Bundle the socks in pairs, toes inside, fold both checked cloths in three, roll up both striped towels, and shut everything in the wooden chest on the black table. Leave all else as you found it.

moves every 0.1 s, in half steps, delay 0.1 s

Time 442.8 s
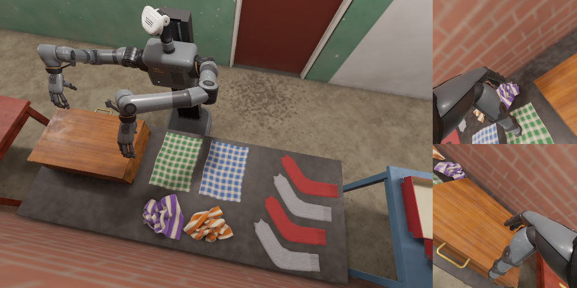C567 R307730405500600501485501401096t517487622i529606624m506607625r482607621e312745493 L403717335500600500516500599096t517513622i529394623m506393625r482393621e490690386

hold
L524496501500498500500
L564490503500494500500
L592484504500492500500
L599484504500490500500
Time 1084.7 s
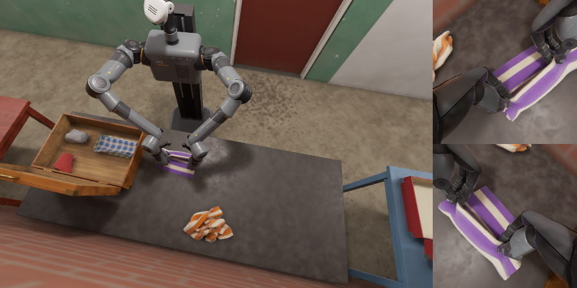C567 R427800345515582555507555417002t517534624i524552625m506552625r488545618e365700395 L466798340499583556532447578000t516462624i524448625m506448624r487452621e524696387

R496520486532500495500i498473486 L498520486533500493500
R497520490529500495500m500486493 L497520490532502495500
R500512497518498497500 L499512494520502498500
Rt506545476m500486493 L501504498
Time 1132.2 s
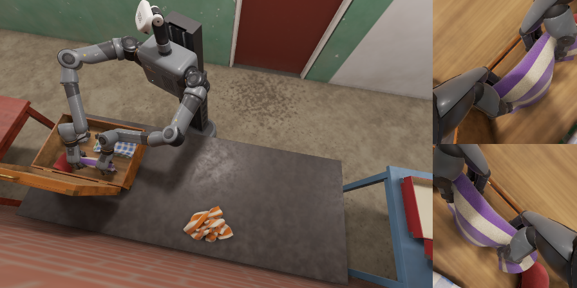C567 R309792335498600494500494400019t517528623i525563625m506563624r486558621e320699437 L346790327499600493543507590018t516471624i525438625m506436624r486442621e448728349

R500528503e496528502 L502530504502500501500
R501526506501500498500e498522499 L502526507
R501526506 L501526506503498500500
R501526506 L501526506
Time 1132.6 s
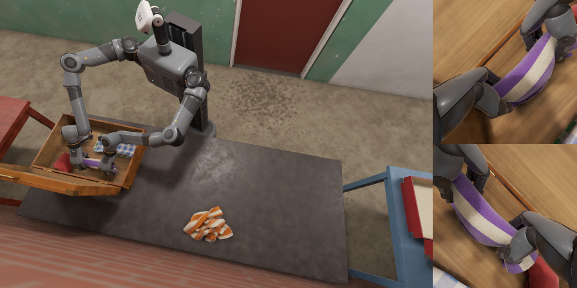C567 R309798336499600494500494400019t517528623i525563625m506563624r486558621e319703437 L346796328498600494543506590018t516471624i525438625m506436624r486442621e448731350

R501524506 L502524504
R500516503 L503516502
hold
hold
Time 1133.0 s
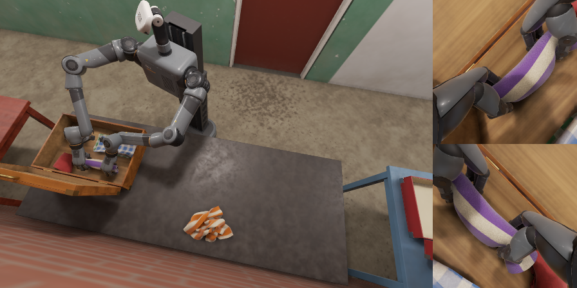C567 R309802337499600494500494400019t517528623i525563625m506563624r486558621e319706437 L347800328499600495542505590018t516471624i525438625m506436624r486442621e447733351

hold
R499504502 L499504502
R500508503 L499508502
R502512501 L500512503
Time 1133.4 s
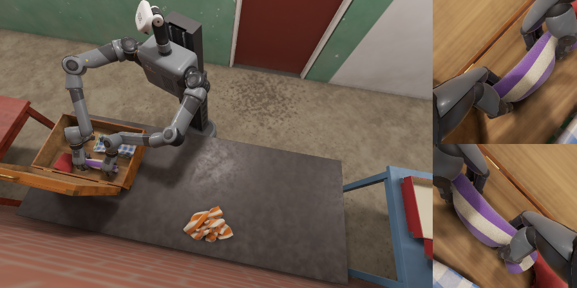C567 R309803337499600494500494400019t517528623i525563625m506563624r486558621e319707437 L346801329499600495542505590018t516471624i525438625m506436624r486442621e447733352

R500510500 L502510501
R500506500
L501502498
hold
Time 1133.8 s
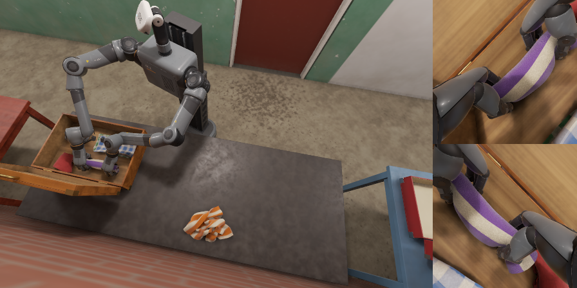C567 R309804337499600494500494400019t517528623i525563625m506563624r486558621e320708437 L346802329499600495542505590018t516471624i525438625m506436624r486442621e447734352

L500500500
hold
hold
R500502500
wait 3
Rt500498501i500503501m500503501r500503501 Lt500502501i500498501m500497501r500497501
Rt499484503i502517503m500517503r499515503 Lt500516502i501483502m500484502r499486503
Rt500471501i503532501m500531501r497536502 Lt500530501i503468501m500472502r497464501
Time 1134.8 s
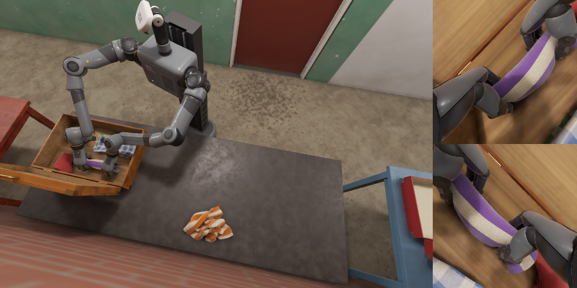C567 R309804337499600494500494400027t517524625i525567626m506567625r486562622e320708437 L346802329499600495542505590026t516475625i525433626m506431625r486438623e447734352

Rt500470499i503534498m500528500r496539499 Lt501532499i503466499m500468500r496461499
Rt500478498i502522497m500523498 Lm500479499
Ri501510498 Lm500489498r499487497
Lt500504499
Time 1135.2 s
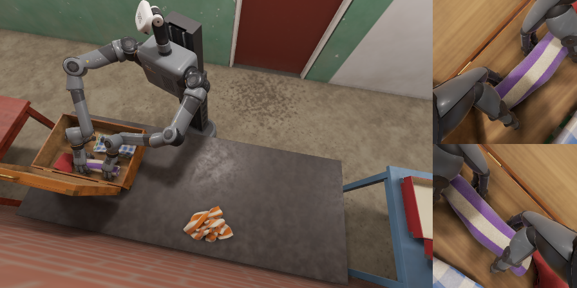C567 R309804337499600494500494400090t516494624i528600625m506599625r483600621e320708437 L346802329499600495542505590089t517506624i528400625m506401625r483400622e447734352

Lm500498499
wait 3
L500500503
R502500501 Le498492499
hold
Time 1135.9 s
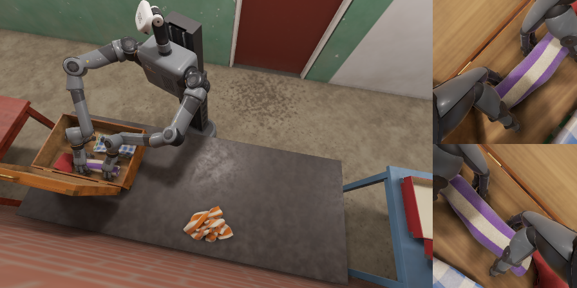C567 R309804337499600494500494400092t516492623i529601625m506601625r483601621e320708437 L346802329499600495542505590092t517508624i528400625m506399624r483399621e447733352

hold
R499498502502500501500
hold
hold
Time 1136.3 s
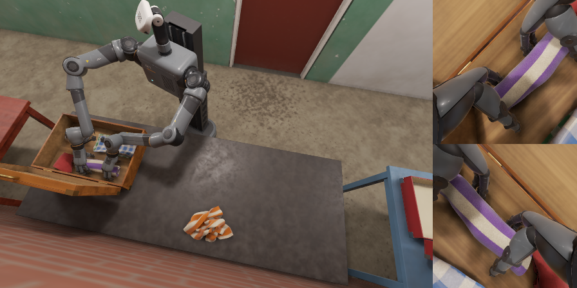C567 R309804337499600495500495400092t516492623i529601625m506601625r483601621e320707437 L346802329499600495542505590092t517508624i528400625m506399624r483399621e447733352

R502500501 L500498503
hold
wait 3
R499500502
hold
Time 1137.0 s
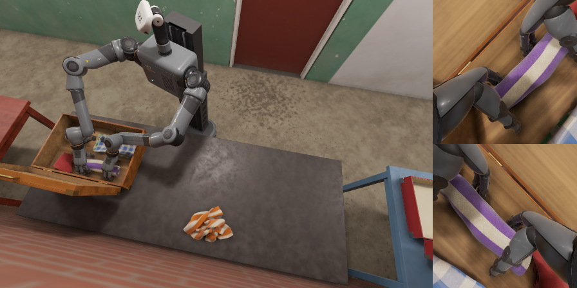C567 R309804337499600495500495400092t516492623i529601625m506601625r483601621e319708437 L346802329499600495542505590092t517508624i528400625m506399624r483399621e447733352

R500498503
L502500501
hold
hold
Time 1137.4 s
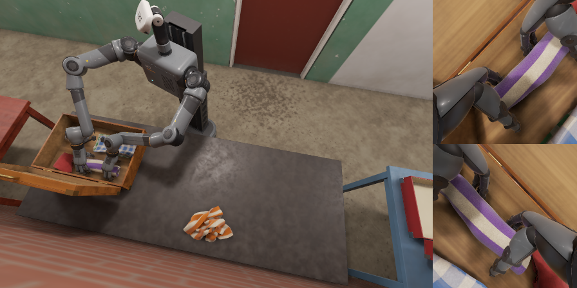C567 R309804338498600495500495400092t516492623i529601625m506601625r483601621e319707437 L347802329499600495542505590092t517508624i528400625m506399624r483399621e447733352

hold
hold
R500486500 L499484502
R500472500 L499470502
R500464500 L500464500
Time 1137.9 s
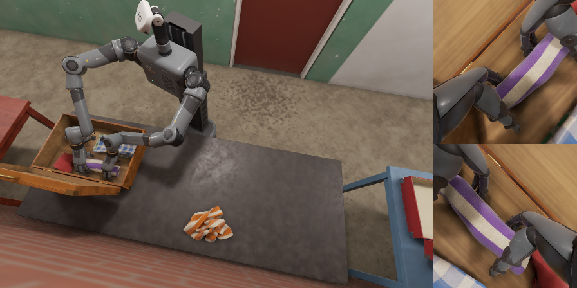C567 R309801338499600495499495400092t516492623i529601625m506601625r483601621e319705438 L346799330499600495542505590092t517508624i528400625m506399624r483399621e447732351

R502464501 L502466501
R502464501 L500466500
R502464501 L500464500501502498500
R506458505e498468512 L505456504
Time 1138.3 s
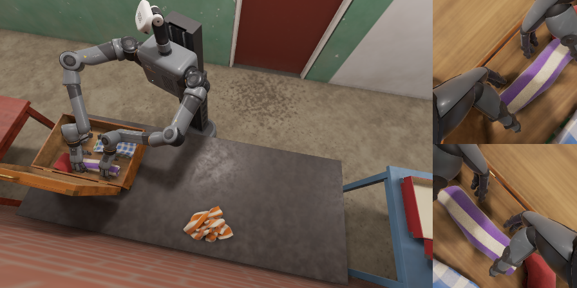C567 R309794338499600495499495400092t516492623i529601625m506601625r483601621e318701440 L347792330499600495543505590092t517508624i528400625m506399624r483399621e448729349

R508450509501502498500e498464516 L508450506500502500500
R510446513503504500500e497464523 L509446507500504500500
R512444514503504500500e496466525 L509444507503504500500e514470486
R512446514503504500500e499466524 L508444509503504500500e513468487
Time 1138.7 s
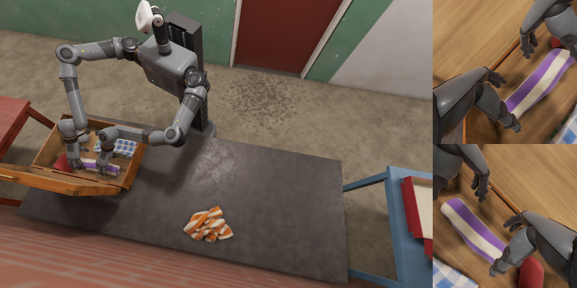C567 R311783340499600496497496400092t516492623i529601625m506601625r483601621e317693445 L348781331499600496545505589092t517508624i528400625m506399624r483399621e451724347

R508450512e500470523 L507448508501504498500e509474492
R507470508500502500500e500482513 L505470504e507486495
Re500492503 L503490500
hold
